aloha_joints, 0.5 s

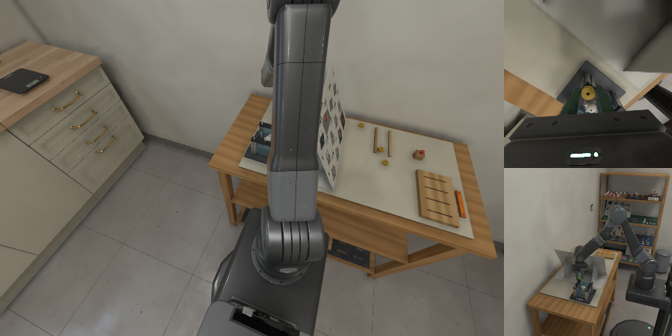R joints -23 42 92 0 46 71, 524 124 123, 0 0 -100, -74 -68 0, 32. Torso joints 498. Base. Camera -101 26 728, 53 20 -82, 35 -94 0
[-0.399, 0.728, 1.609, -0.004, 0.802, 1.231, 0.29, 0.498, 0.000, 0.000, 0.000]

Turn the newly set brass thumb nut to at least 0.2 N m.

[-0.397, 0.727, 1.610, -0.001, 0.803, 0.142, 0.29, 0.498, 0.000, 0.000, 0.000]
